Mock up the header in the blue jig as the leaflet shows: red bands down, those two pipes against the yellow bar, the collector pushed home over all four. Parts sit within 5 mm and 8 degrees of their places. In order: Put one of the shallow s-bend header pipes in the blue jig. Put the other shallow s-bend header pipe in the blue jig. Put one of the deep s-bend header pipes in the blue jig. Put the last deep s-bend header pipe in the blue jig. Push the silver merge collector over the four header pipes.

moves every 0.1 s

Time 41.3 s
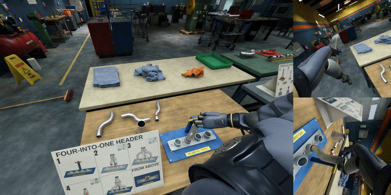C541 R571621339487571569401498484023t516528624i525568626m507566625r490540562l479540556e607510291 L363531298516586548529542414096t515512623i521394624m504394625r487393622l472396602e368573223 E468542

Rr500500497
R501500500r500500497l500500498
hold
Rr500501498l500500498
R500500500500499500500
R498500500501496499500
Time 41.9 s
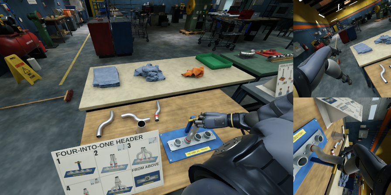C541 R571621339487571569401498483023t516528624i525568626m507566625r491541558l479540552e607510291 L363531298516586548529542414096t515512623i521394624m504394625r487393622l472396602e368573223 E468542

R496499500501493497500r499501498l500501499
R496499501501488498500
R497499503501485500500
R498500504500483500500r500502499l500501499
R499500504500483500500
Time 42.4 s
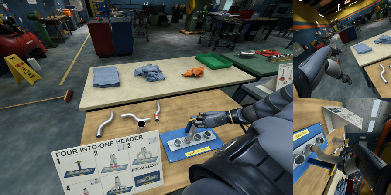C541 R568621340473571565408501461023t516528624i525567626m507566625r490542556l478541551e605510296 L363531298516586548529542414096t515512623i521394624m504394625r487393622l472396602e368573223 E468542

R499500503500485500500
R498500502500486500500
R498500502500488500500e495503511
R498500502501490500500
R499500501501492500500
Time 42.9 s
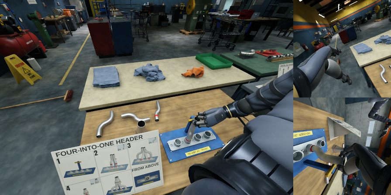C541 R567621341458571557420500441023t516528624i525567626m507565625r490543556l478542551e603512303 L363531298516586548529542414096t515512623i521394624m504394625r487393622l472396602e368573223 E468542

R499500501500494500500
R500500500500496500500
R500500500
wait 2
Rt505539482m499481492
Lr500502500
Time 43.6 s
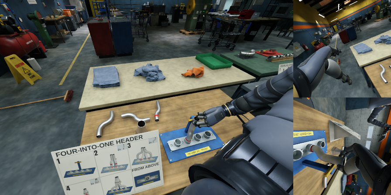C541 R566621341454571553425500434023t516528624i524567626m507565625r490543556l478542551e602513304 L363531298516586548529542414096t515512623i521394624m504394625r487393622l472396602e368573223 E468542

Li501500500m501500500r500520501l501508504
Li502500500r501551487l503537506
Li502500500m502500500r502562457l507561486
Lr502541448l506553460
Lr502515463l505526456
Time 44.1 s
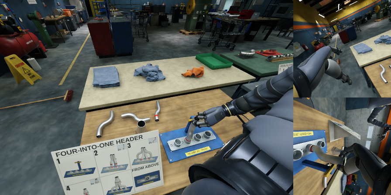C541 R567621341454571554425500434023t516528624i525567626m507565625r490543556l478542551e602513304 L363531298516586548529542414096t515512623i523394624m506394625r489460576l479461579e368573223 E468542

Lr501501487
hold
Rt504531488i497483494m498486494 Lr500500498
Rt501511497i499494498m499495498 Lr500500498l500500498
R500499500t500499500i500501500m500501500 Lr500500498
Rt500498500i500502500m501502500 Lr500500498l500500498
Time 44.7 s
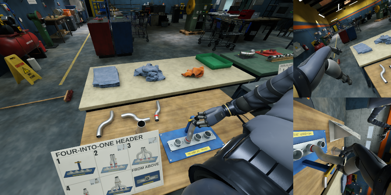C541 R566621341454571554425500434027t516526624i525569626m506567625r490543556l478542551e602513304 L363531298516586548529542414096t515512623i523394624m506394625r490460568l479462562e368573223 E468542

Rt500497500i500503500m501503500
Rt500497500i500504500m501504500 Ll500500499
R501498498t500491500i500508500m500510500r500498504l500499504 Lr500499499l500499499
R507491493t500493500i499506500m499507500r500499504l500499503
R513483488499501500500i499503500r500498507l501498505
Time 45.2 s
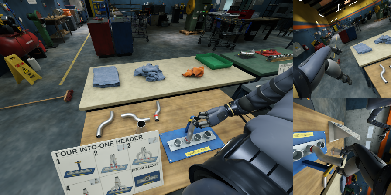C541 R569618339454571554425500434044t515517624i524577626m507576625r490542559l478541554e602511302 L363531298516586548529542414096t515512623i523394624m506394625r490460566l479461560e368573223 E468542

R521481490496504501500t500499500l500500503
R526484497494508503500r500500503l500501503
R526491506492511504500r500500502l500500502
R524498514490512505500r500500502
R523501517489512505500e503512510
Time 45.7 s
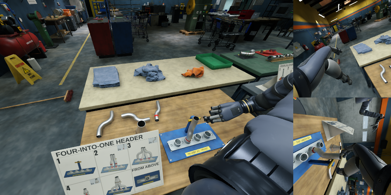C541 R582613341458575551415486450044t515517624i524577626m506576625r490541565l478540558e601509301 L363531298516586548529542414096t515512623i523394624m506394625r490460566l479461560e368573223 E468542

R522501516490513504500r500500502l500500501e503512510
R521501515490513504500
R522501515490513504500
R522501516491512504500l501499501
R521501516491512504500
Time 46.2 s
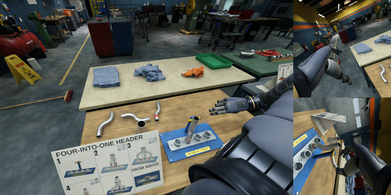C541 R594614350463581545407472475044t515517624i524577626m506576625r490541566l478539559e603516305 L363531298516586548529542414096t515512623i523394624m506394625r490460566l479461560e368573223 E468542

R519501515491511504500
R517500513492510504500
R515500511494509503500
R512500508495508502500
R507500504
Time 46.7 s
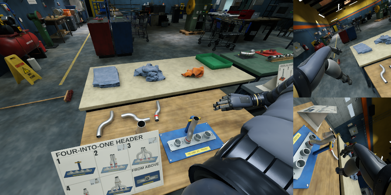C541 R603614355465585540407464495044t515517624i524576626m506576625r490541566l479539559e606522307 L363531298516586548529542414096t515512623i523394624m506394625r490460566l479461560e368573223 E468542

hold
R500500500
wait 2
B500500496
B500500489
B500500481
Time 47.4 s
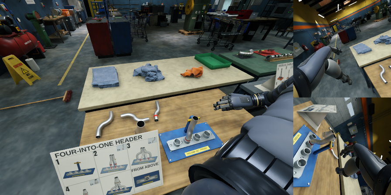C541 R603614355465585541407464495044t515517624i524576626m506576625r490541566l479539559e606522307 L363531298516586548529542414096t515512623i523394624m506394625r490460566l479461560e368573223 E468542

B500500474
R501500500 L501500501 B500500468
B500500461
R501500499 B500500454
B500500448
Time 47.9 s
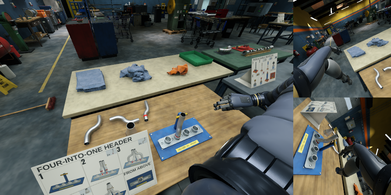C541 R603614355465585540407464495044t515517624i524577626m506576625r490541566l479539559e606522307 L363531298516586548529542414096t515512623i523394624m506394625r490460566l479461560e368573223 E468542

L501499500 B500500443
R501500500 B500500438
L501500501 B500500433
B500500428
B500500425
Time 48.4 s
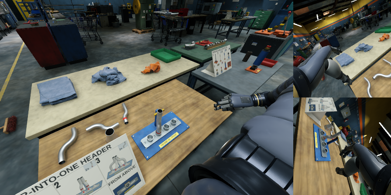C541 R603614355465585540407464495044t515517624i524577626m506576625r490541566l479539559e606522307 L363531299516586548529542414096t515512623i523394624m506394625r490460566l479461560e368573224 E468542

R501500499500501500500 B500500423
B500500421
B500500418
B500500417
B500500417
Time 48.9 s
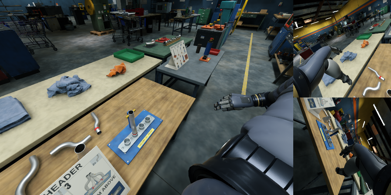C541 R604614355465585541407464496044t515517624i524576626m506576625r490541566l479539559e606522307 L363531299516586548529542414096t515512623i523394624m506394625r490460566l479461560e368573224 E468542

B500500418
B500500419
B500500421
B500500423
B500500426
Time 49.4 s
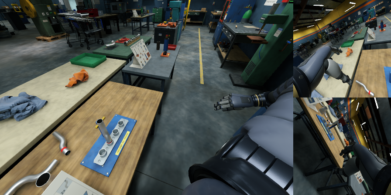C541 R604614355465584541407464496044t515517624i524576626m506576625r490541566l479539559e606522307 L363531299516587547529542414096t515512623i523394624m506394625r490460566l479461560e368573224 E468542

B500500430
B500500435
R499500500 B500500439
B500500444
B500500450
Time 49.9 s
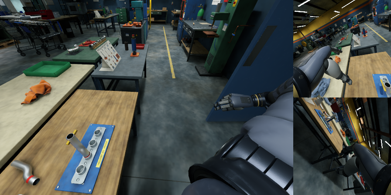C541 R603614355465584541407464496044t515517624i524576626m506576625r490541566l479539559e606522307 L363531299516587547529542414096t515512623i523394624m506394625r490460566l479461560e368573224 E468542

L499500499 B500500457
B500500464
R499499500 B500500470
L499500499 B500500477
B500500485
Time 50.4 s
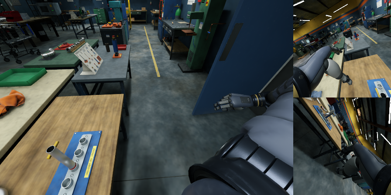C541 R603614355465584541407464496044t515517624i524577626m506576625r490541566l479539559e606522307 L363531299516587548529542414096t515512623i523394624m506394625r490460566l479461560e368573224 E468542

R499500501500499500500 L499500498 B500500492
hold
R499500500
L500500500
hold
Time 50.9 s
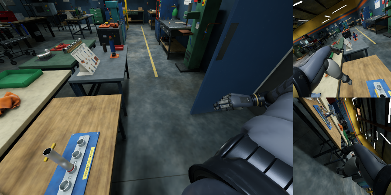C541 R603614356465584541407464495044t515517624i524576626m506576625r490541566l479539559e606523307 L363531298516586548529542414096t515512623i523394624m506394625r490460566l479461560e368573223 E468542

hold
E509500
E532501
E560501
E578501
E575501
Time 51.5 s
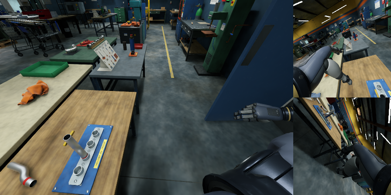C541 R626614332474584547408464514044t515517624i524577626m506576625r490541566l479539559e619522283 L379531324525586543511542410096t515512623i523394624m506394625r490460566l479461560e369573250 E480542

E551501
hold
hold
hold
hold
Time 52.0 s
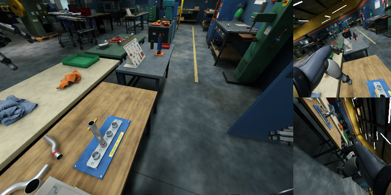C542 R642614307483584551412464530044t515517624i524577626m506576625r490541566l479539559e626522261 L398531344533586538495542409096t515512623i523394624m506394625r490460566l479461560e374573272 E490542

hold
R500500499
L500500500
R500500500 L499502500
L497508503499502502500
L493517506498504504500
L490527508498506506500
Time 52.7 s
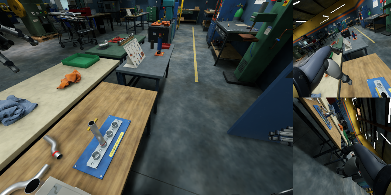C541 R642614307483584551412464530044t515517624i524577626m506576625r490541566l479539559e626522261 L396535345531588536491540409096t515512623i523394624m506394625r490460566l479461560e374574271 E490542

L488537510497507508500
L485545511496509510500
L482553510496511511500
L480560508496512511500
L479567506497514511500
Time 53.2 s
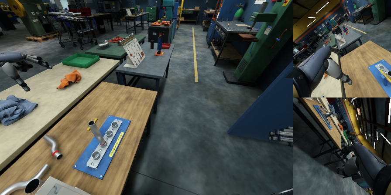C542 R642614307483584551412464530044t515517624i524577626m506576625r490541566l479539559e626522261 L387562350520595525467531411096t515512623i523394624m506394625r490460566l479461560e374583266 E490542

L477573502497515511500
L476576498497515511500
L476578493498515511500e499517478
L477578487499516511500e498516476
L477576482499515511500e499515477
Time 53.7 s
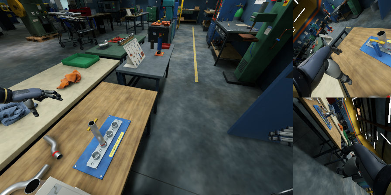C542 R642614307483584551412464530044t515517624i524576626m506576625r490541566l479539559e627522261 L374604347506598517438517424096t515512623i523394624m506394625r490460566l479461560e374593254 E490542

L478573478499514510500e500513479
L479568475499513509500e501511479
L481561474499512508500e500509481
R500500500 L484553474499511507500e500507483
L486545475500510506500e500506485
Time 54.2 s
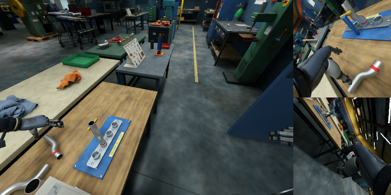C542 R642614307483584551412464530044t515517624i524577626m506576625r490541566l479539559e627522261 L362640334494599516420505441096t515512623i523394624m506394625r490460566l479461560e374599243 E490542

L489536478500508504500e500504487
L492527482499506503500
L494516489500504503500
L497508494
hold
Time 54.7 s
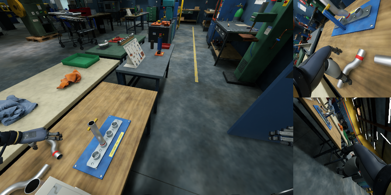C541 R642614307483584551412464530044t515517624i524577626m506576625r490541566l479539559e627522261 L358653326490598517414500449096t515512623i523394624m506394625r490460566l479461560e374601239 E490542

hold
hold
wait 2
L500504501t500493501i500511501m500508500
L499509502499500500500t500488501i500515501m500512500
L499512503t500488501i501513500m500512500
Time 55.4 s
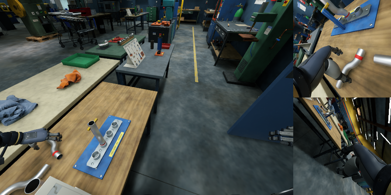C541 R642614307483584551412464530044t515517624i524577626m506576625r490541566l479539559e626522261 L358655326490598516414500449087t515505624i523405626m506401625r490460566l479461560e374601240 E490542

L499513503t500488500i501511500m500512500
L499513502t500487500i500512500m500512500
L499512502t500487500i500506500m500512500
L499511502t500495500i500505500m500505500
L499510502t500496500i500503500m500505500
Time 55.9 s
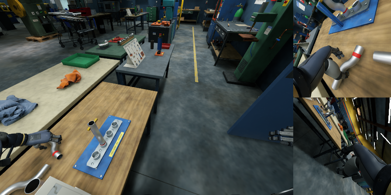C541 R642614307483584551412464530044t515517624i524576626m506576625r490541566l479539559e626522261 L357662328490598516414500449054t515488624i524419625m506418625r490460566l479461560e376603243 E490542

L499509502t500502500i500501500m500501500
L499509501t500491499i500504499m500505499r500500499l500500499
L499508501t500498500i500501500m500502500r499500500
L500507501t500492499i500505500m500505499r500500499
L500505501t500502500i500499500m500500501r500500501
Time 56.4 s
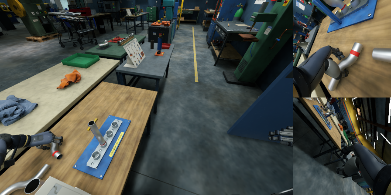C541 R642614307483584551412464530044t515517624i524576626m506576625r490541566l479539559e626522261 L357666328490598516414500449045t515483624i524423625m506423625r490460565l478461559e378604246 E490542

L499504501i500499500m500499500
L499503500l500500501
hold
hold
hold
Lt500495500i500505500m500505500
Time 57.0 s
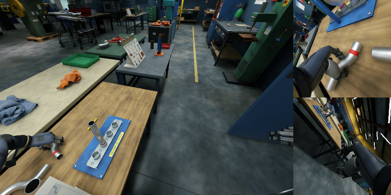C541 R642614307483584551412464530044t515517624i524577626m506576625r490541566l479539559e626522261 L357668329490598516414500449048t515485624i524422625m506422625r490460566l478461560e378604247 E490542

hold
Lt500495500i500505500
Lt500496500i500505500m500504500
Lt500497500i500504500m500504500
Lt500497500i500504500m500504500
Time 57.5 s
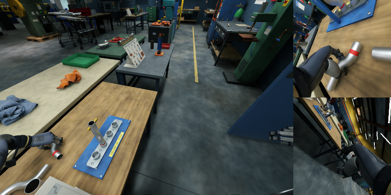C541 R642614307483584551412464530044t515517624i524577626m506576625r490541566l479539559e626522261 L356668329490598516414500449034t515478624i524430625m506429625r490460566l478461560e378604247 E490542

Lt500497500i500504500m500504500
Lt500496500i500504500m500504500
Li500505500m500504500
Lt499500500i500501500m501500500
Lt501485496i499507498m500507497r500500498l501500498
Lt503469489i498514495m499514494r500500497
Lt505460483i497519493m499519492l501500497
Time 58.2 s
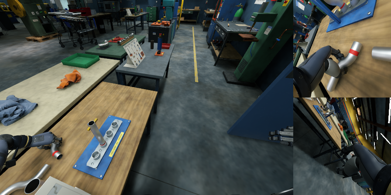C542 R642614307483584551412464530044t515517624i524576626m506576625r490541566l479539559e627522261 L357668328490598516414500449025t515474624i524434625m506433625r490460564l479461558e378604246 E490542

Li497519493r500500497
R500500500 Lt504461483i497521493m499520492r500500497l501500497
Lr500500497
Lr500500497l500500498
Lr500500497l500500498
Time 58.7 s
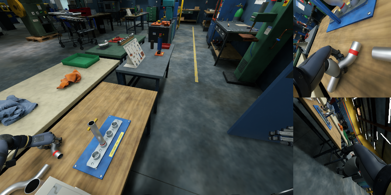C541 R642614307483584551412464530044t515517624i524577626m506576625r490541566l479539559e626522261 L356668329490598516414500449024t515473624i523435625m505434625r490460560l479461555e378604247 E490542

hold
L500492500r500499498l500499498
L500478500
L500463500
L500453500r499499498l500499499
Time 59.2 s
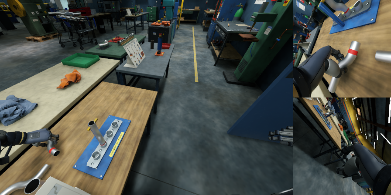C542 R642614307483584551412464530044t515517624i524577626m506576625r490541566l479539559e627522261 L357656328490598516414499449024t515474624i523436625m504435625r490459558l479460552e376602244 E490542

L500448500
L500448500
L500449500t504460482r500498499l500499499
L500448500
L500448500
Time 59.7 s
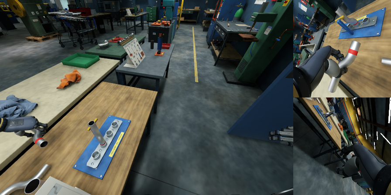C542 R642614307483584551412464530044t515517624i524576626m506576625r490541566l479539559e627522261 L356628328490598516414500449024t515474624i523436625m504435625r490457556l478458551e370594241 E490542

L500448500
L500449500
L500449500
L500451500
L500454500
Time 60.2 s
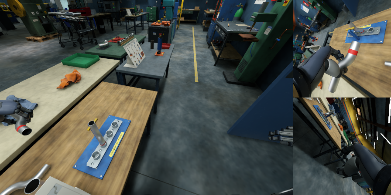C542 R642614307483584551412464530044t515517624i524577626m506576625r490541566l479539559e627522261 L356603328490598516414500449024t515474624i523436625m504435625r490457556l478458551e366584245 E490542

L500459500
L500465500
L500475500
L500488500t503461482
hold
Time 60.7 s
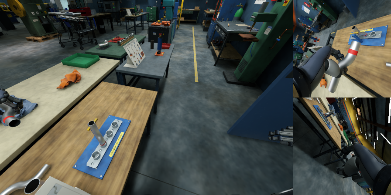C542 R642614307483584551412464530044t515517624i524576626m506576625r490541566l479539559e626522261 L356587328490598516414500449024t515474624i523435625m504435625r490457556l478458551e365578250 E490542

hold
hold
hold
L501499500
hold
L501499500
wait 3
Lt502461482i498520492 B500500504
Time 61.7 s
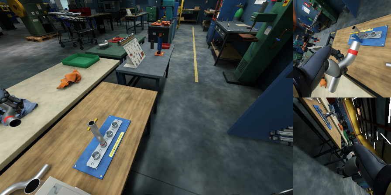C542 R642614307483584551412464530044t515517624i524576626m506576625r490541566l479539559e627522261 L357588329490598516414500449023t515473624i523435625m504434625r490457556l478458551e365578250 E490542

B500500512
B500500523
L499500499 B500500532
R499499501 L498500499 B500500540
L499499499 B500500547
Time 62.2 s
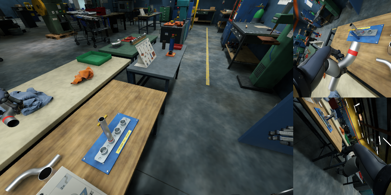C542 R642614308483584551412464530044t515517624i524576626m506576625r490541566l479539559e627522258 L356588329490598516414500449023t514473624i524436625m505434625r490457556l478458551e366578252 E490542

B500500554
R500500500 L500499499 B500500561
R499500500 B500500566
R499500500 L499499499 B500500571
B500500575
